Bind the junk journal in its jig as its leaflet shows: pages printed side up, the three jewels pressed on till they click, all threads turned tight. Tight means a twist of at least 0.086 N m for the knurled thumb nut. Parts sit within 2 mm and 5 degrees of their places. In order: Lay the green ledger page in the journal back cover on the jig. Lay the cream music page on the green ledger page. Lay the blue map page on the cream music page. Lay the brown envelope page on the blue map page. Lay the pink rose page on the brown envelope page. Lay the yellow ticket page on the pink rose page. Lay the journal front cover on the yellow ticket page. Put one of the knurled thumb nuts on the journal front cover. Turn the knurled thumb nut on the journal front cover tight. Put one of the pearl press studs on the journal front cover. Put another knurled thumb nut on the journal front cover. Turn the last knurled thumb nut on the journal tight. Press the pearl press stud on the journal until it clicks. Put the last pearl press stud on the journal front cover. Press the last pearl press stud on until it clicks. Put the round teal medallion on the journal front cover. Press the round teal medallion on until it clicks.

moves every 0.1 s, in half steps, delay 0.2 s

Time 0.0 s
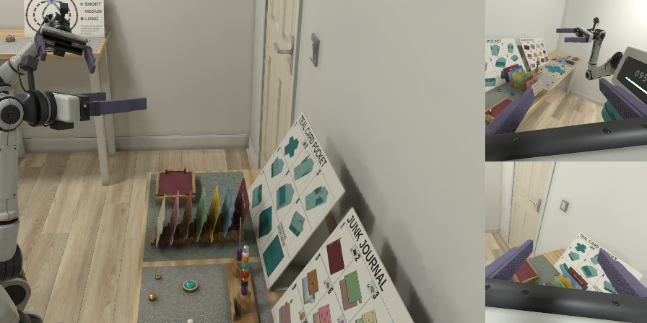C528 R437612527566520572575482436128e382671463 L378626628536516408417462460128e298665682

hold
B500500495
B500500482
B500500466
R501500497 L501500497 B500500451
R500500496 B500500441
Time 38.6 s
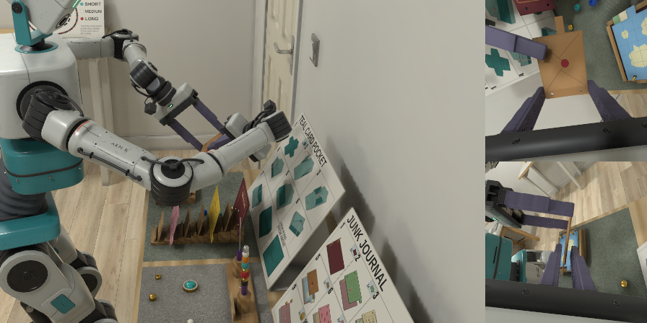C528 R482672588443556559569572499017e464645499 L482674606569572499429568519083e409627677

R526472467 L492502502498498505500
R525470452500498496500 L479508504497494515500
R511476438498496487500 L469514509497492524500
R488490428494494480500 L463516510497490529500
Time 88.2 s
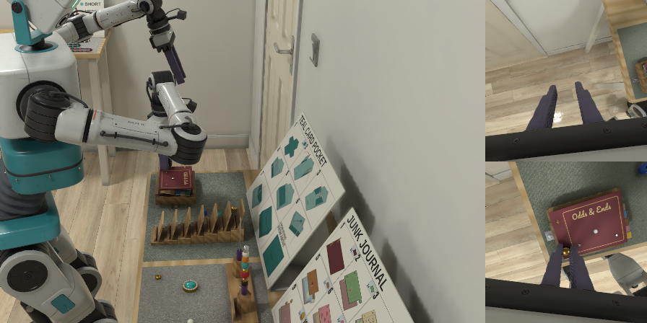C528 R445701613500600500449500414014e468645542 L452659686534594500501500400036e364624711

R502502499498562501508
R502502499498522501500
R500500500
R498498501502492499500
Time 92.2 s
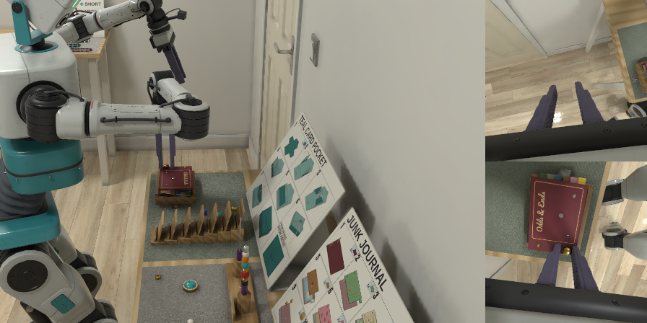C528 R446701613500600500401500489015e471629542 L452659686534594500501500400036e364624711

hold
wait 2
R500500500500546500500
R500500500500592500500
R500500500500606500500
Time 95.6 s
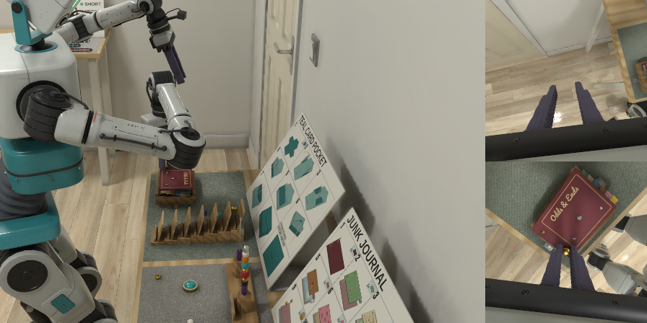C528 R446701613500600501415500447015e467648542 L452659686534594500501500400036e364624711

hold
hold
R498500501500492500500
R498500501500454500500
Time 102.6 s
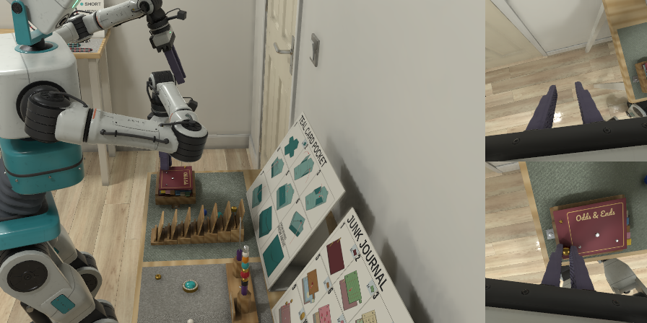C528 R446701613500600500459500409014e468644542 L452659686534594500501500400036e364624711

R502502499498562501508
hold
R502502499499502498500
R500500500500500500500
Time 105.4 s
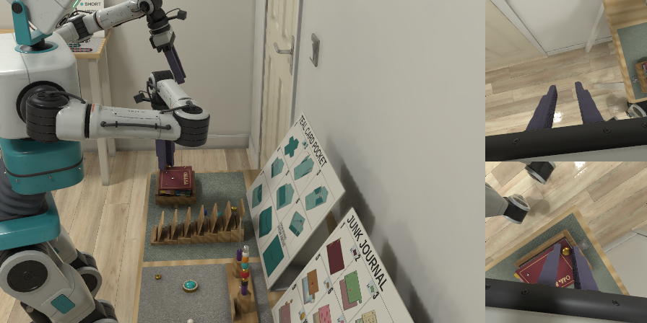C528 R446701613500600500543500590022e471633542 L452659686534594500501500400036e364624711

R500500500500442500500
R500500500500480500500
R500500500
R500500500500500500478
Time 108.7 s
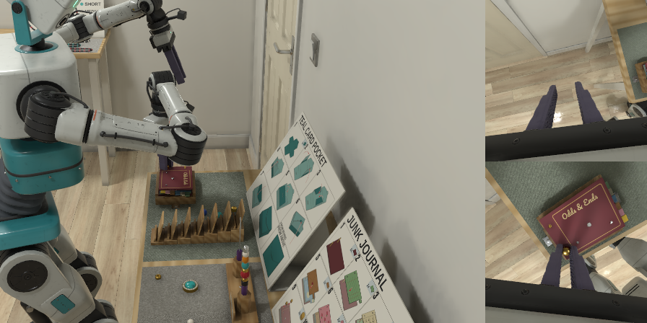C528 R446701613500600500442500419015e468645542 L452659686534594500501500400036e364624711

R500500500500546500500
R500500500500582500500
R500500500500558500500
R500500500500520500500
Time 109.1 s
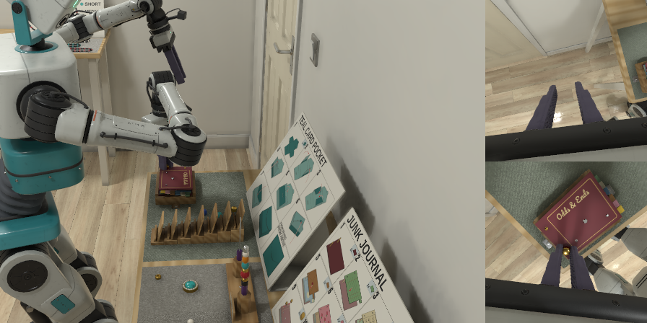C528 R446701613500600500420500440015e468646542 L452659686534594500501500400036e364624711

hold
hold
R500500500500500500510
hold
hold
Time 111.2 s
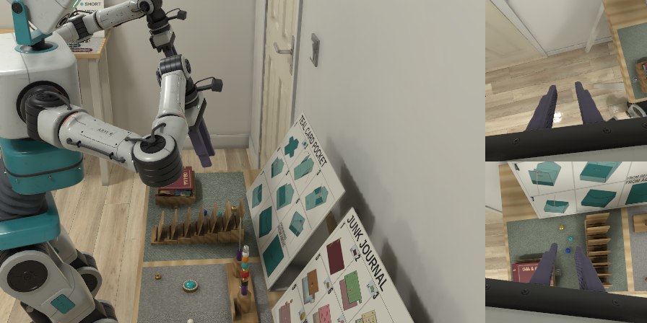C528 R484666560530595511495513401035e457623481 L452659686534594500501500400036e364624711

R545470434483472493500
R529482460488482495500
R512492485
R503498496
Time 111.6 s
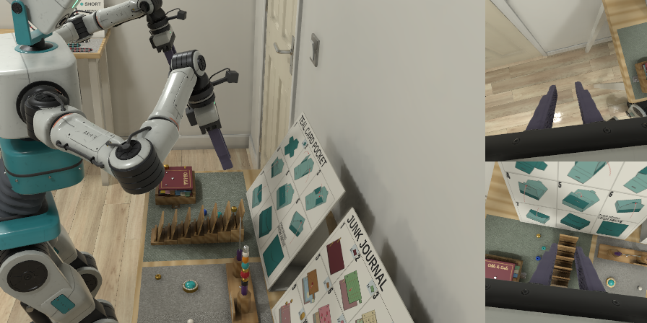C528 R494659546533594507517501402035e451622473 L452659686534594500501500400036e364624711

hold
hold
B499500496
B499500486
B500500472
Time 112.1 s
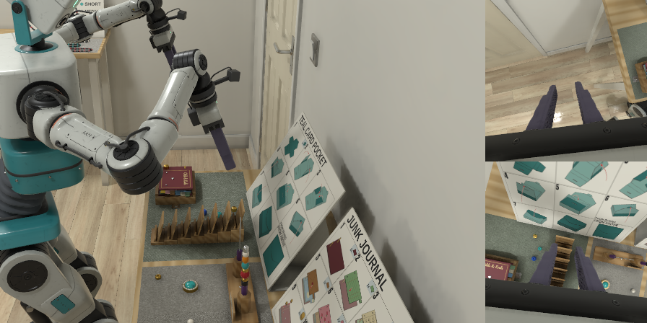C528 R494659545534594506518500402035e450622473 L452659686534594500500500400036e364624711

R501500497 L501500497 B500500459
B500500447
R499500498 L501500497 B500500438
R499500498 B500500432
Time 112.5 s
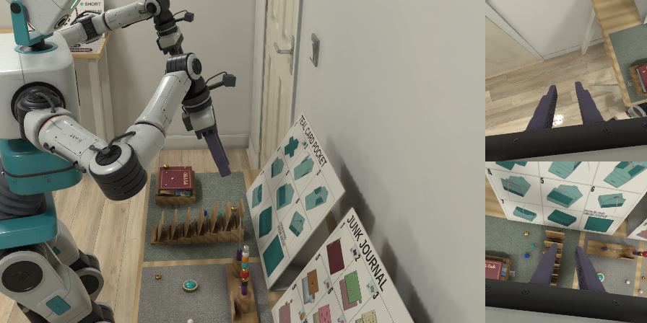C528 R489659528534594502505500400035e437622462 L465659674534594496488500401036e380624709

L502500499 B500500429
B500500430
B500500434
B500500440
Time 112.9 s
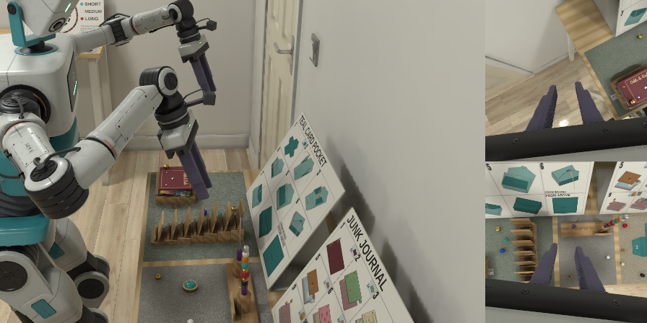C528 R477659504534594496486500401035e411622448 L482659651533594490470500405036e409624701

B500500450
B500500462
L499500503 B500500475
R501500502 B500500489
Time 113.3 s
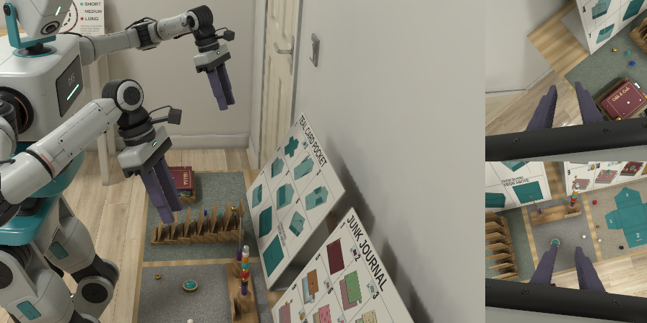C528 R462659483533594490468500405035e389622441 L494659627530594484453500412036e428624691

R502500504 L500500504
hold
hold
L499500498
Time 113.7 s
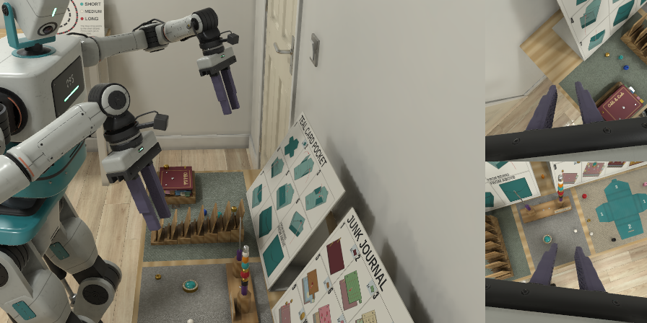C528 R460659482532594489467500406035e388622440 L495659625530594483451500413036e430624690

hold
hold
R504522482500502500500 L502516481500492504500
R511548461500504500500 L504532460502486508500
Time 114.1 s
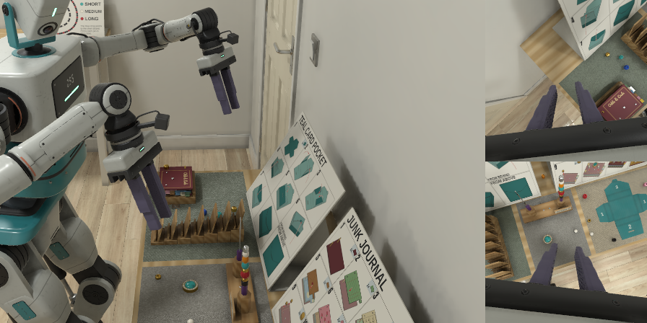C528 R460659482532594489466500406035e388622440 L494659625530594483451500413036e430624690

R517572442500506500500 L505546439504480512500
R519584432500506500500 L504554428503474514500
R519588427500506500500 L505558426504472516500
R519588427499506498500 L507560425504472516500
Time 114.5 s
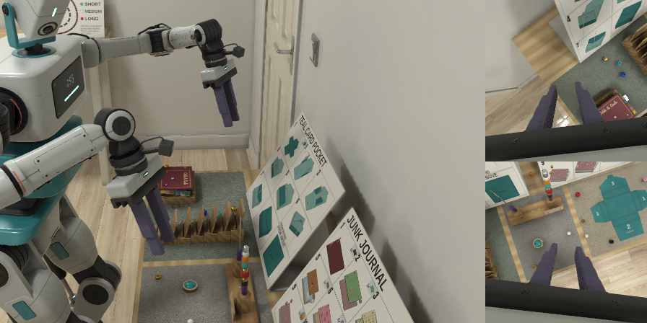C528 R464674470531594487463500407035e380625439 L495668613524597489465498406036e439626679

R518586430499506498500 L506560423501472515500
R517582437499506498500 L504558424503472514500
R513570455 L504558424503472514500
R508556471 L506558423503474514500
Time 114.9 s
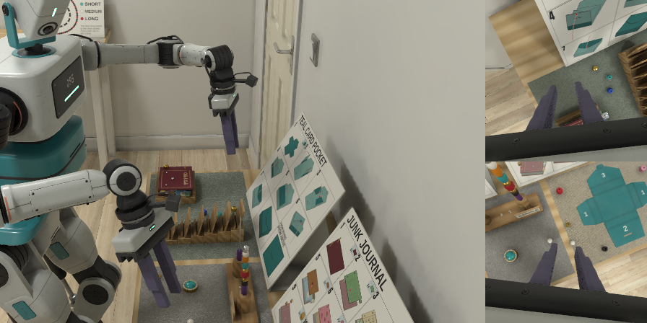C528 R468695454531594486458500409035e376627438 L496683594511599497489498401036e448630660

R504530487 L506558428503476514500
R501508497 L504558433502478513500
L504552451501484506500
L503542471
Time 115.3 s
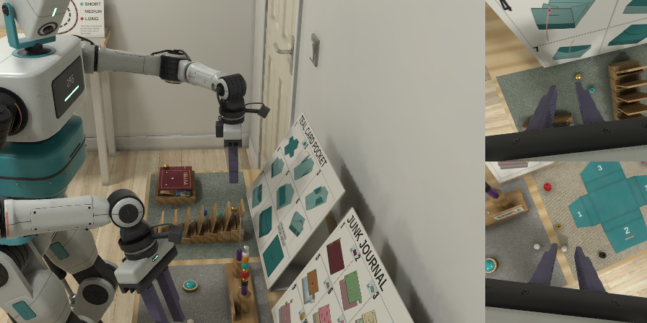C528 R469700451531594486458500409035e376628438 L497695580501600500506500400036e451634640

L501524488
L500508496497500499500
hold
L502498499500500500500
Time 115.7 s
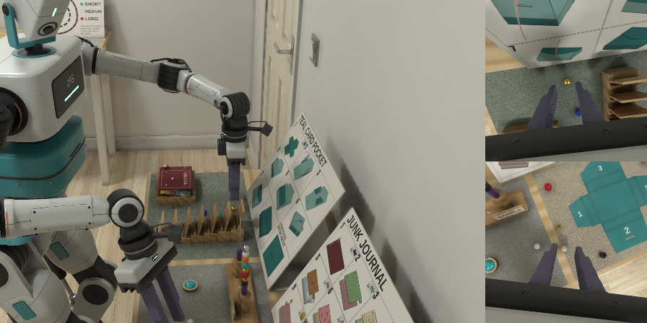C528 R468700451531594485458500409035e376628438 L497701576500600500509500400036e451637635

hold
hold
hold
hold
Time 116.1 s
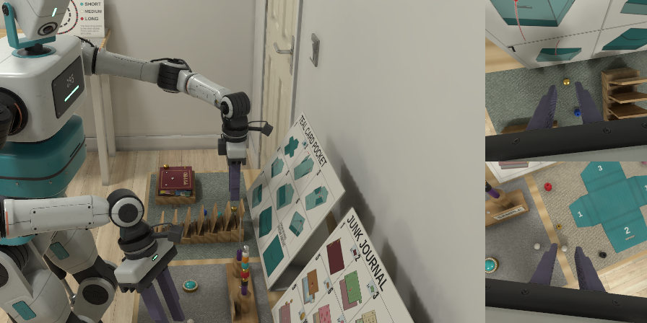C528 R468700451531594485458500409035e376628438 L497701575500600500509500400036e451636635

R502500499
R503500501
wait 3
R502522499 L500522500
R504542500 L500542500
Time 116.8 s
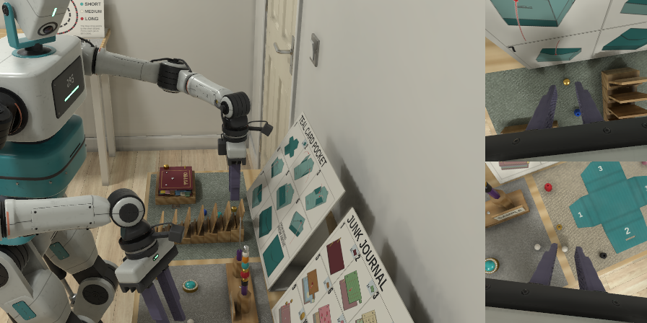C528 R469700451531594485458500409035e376628438 L497701575500600500509500400036e451636635

R508548498 L501550497
R509542495 L499544498
R508530498 L500532500
R505520497 L501522502
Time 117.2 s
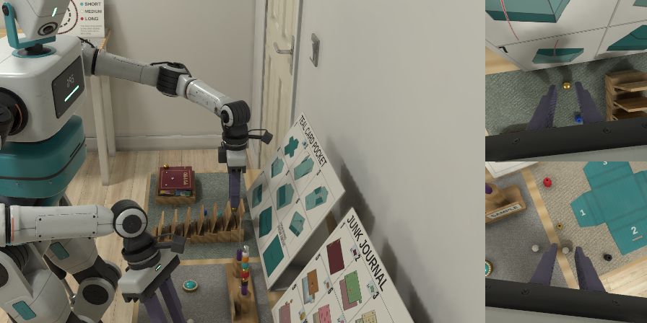C528 R470709451531594486458500409035e379631439 L497709575500600500509500400036e450641634

R504510498 L500510500
hold
L500500500
R500500500500502500465 L500500500500500500464
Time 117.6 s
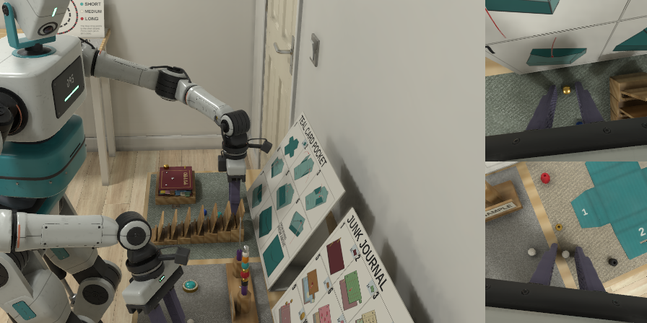C528 R471712451531594485458500409035e380632439 L497713575500600500509500400036e450642634

L500500500
hold
hold
hold
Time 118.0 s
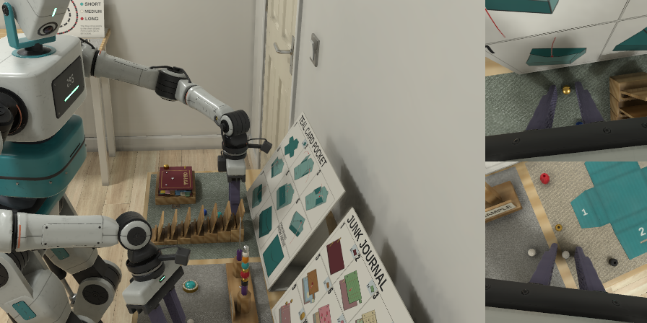C528 R471712451531594485457500410020e380632439 L497713575500600500509500400030e450642634

hold
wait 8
R499470507 L496474505500498500500
R498440519500498500500 L487448514500494500500
R494422541500494500500 L469440532500476500500
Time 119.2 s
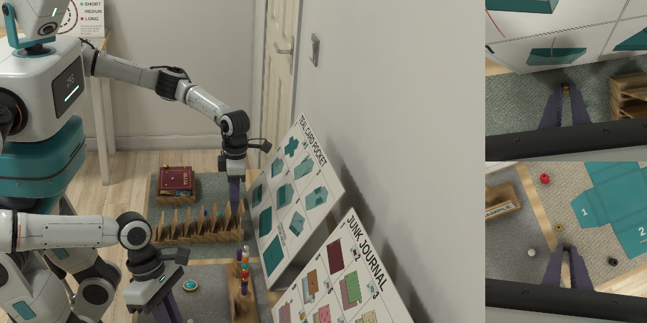C528 R471712451531594485457500410014e379631439 L497713575500600500509500400014e450641635

R493418562500490500500 L451450550500456500500
R493420580500486500500e513482500 L442460559499444503500
R493426591501482502500e527484504 L438470563500438504500
R492428594501482502500e539494510 L436476564502436504500
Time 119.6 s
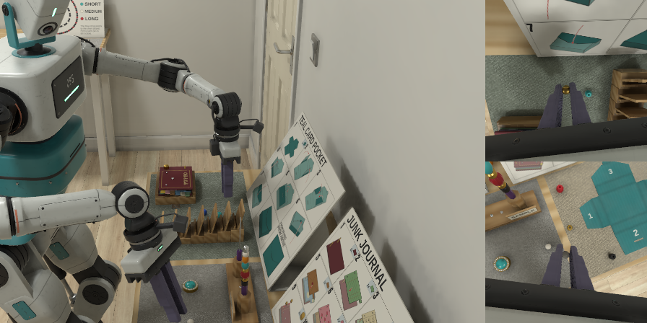C528 R470694461533594487463500407014e380628439 L489701584502600500532499405014e449639650

R490430595501482502500 L436478564501436502500
R490430595501482502500 L438476563499438503500
R492428594500482500500 L438476563499438503500e469478572
R492430594500482500500 L439478560502438504500e467474568
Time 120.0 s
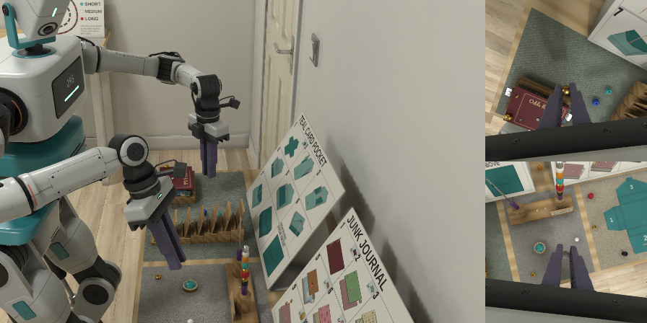C528 R468676485534594492478500403014e390626441 L474694600502600499577498436014e443640668

R491432588501484502500 L441482557500444504500e465486558
R493444573501486502500 L454498546499460503500
R495462552500490500500 L467512532501476502500
R498480528 L481512516501488502500
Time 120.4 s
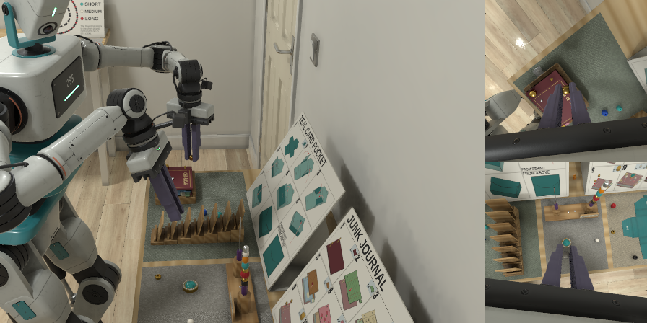C528 R466661504534594496490500401014e404623447 L462691612501600499596499471014e435637682

L494504505501496502500
hold
hold
hold
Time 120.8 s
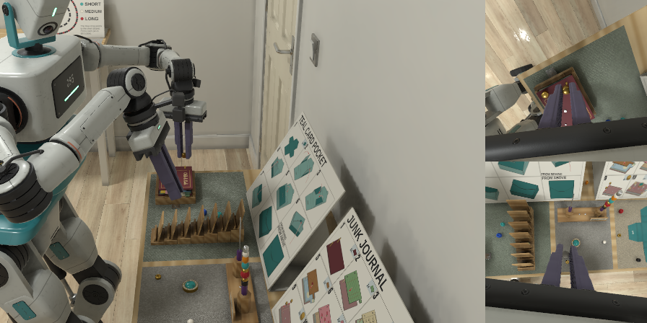C528 R466659508535594497492500400014e406622449 L460692614500600500597500476014e434637684

hold
L502522499
L501540497
L499536498
L500524500
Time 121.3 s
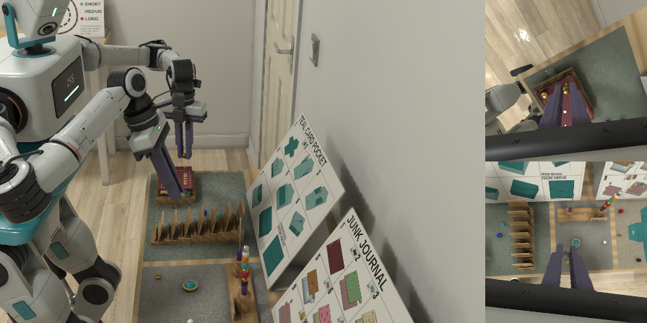C528 R466659507535594497492500400014e406622449 L460695614500600500597500476014e433639683

L500518500
L500514500
hold
hold
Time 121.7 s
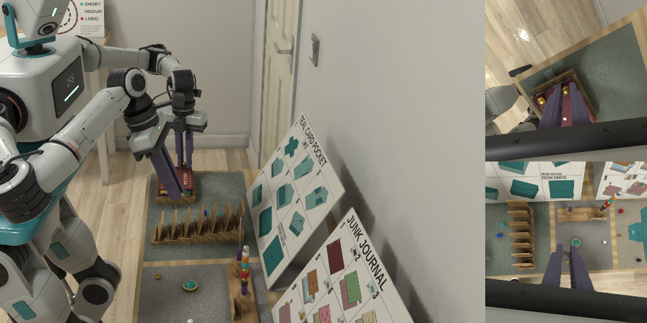C528 R466659507535594497492500400014e406622449 L460701614500600500597500476014e433641684

hold
L501502502500544500500
L501502502500588500500
L501502502500602500500
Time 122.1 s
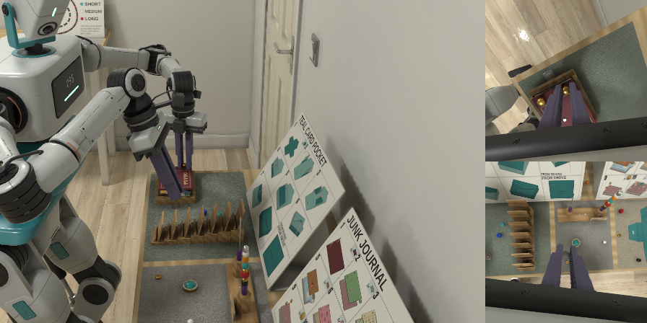C528 R466659507535594497492500400014e406622449 L460701614500600500593500463014e433641684

L500502500500604500500
L500502500500604500500
L500502500500604500500
L500502500500606500500
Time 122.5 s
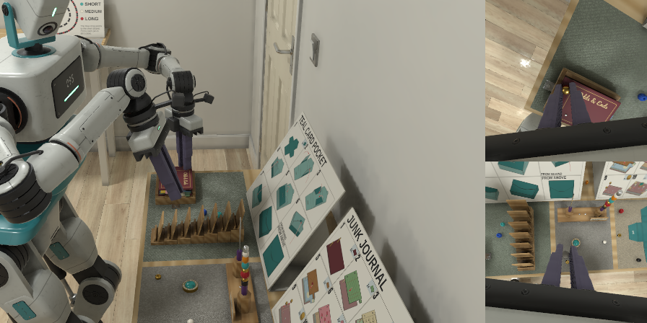C528 R466659507535594497492500400014e406622449 L460701614500600500548500412014e433639684

L500502500502606499500e504484500
L502502499502604499500
R500500500 L502502499500604500500
L502502499500604500500
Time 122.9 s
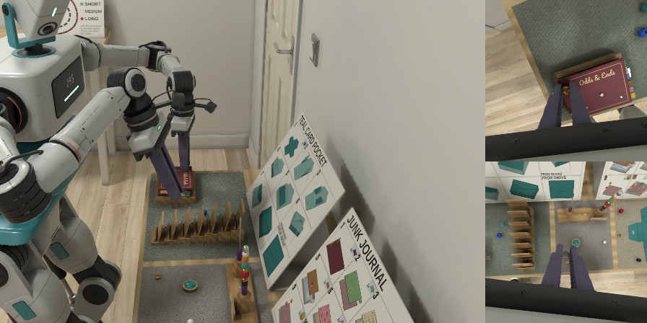C528 R466659507535594497492500400014e406622449 L460701614500600500461500408014e433637684

L502502499500604500500
L502502499500604500500
L500502500500604500500
L500502500500604500500
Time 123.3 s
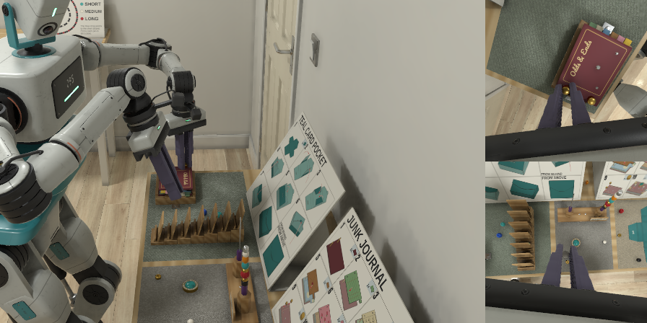C528 R466659507535594497492500400014e406622449 L460701614500600500411500454014e433636685

L500502500500604500500
L500502500502604499500
L500502500502604499500e504488498
L500502500500604500500
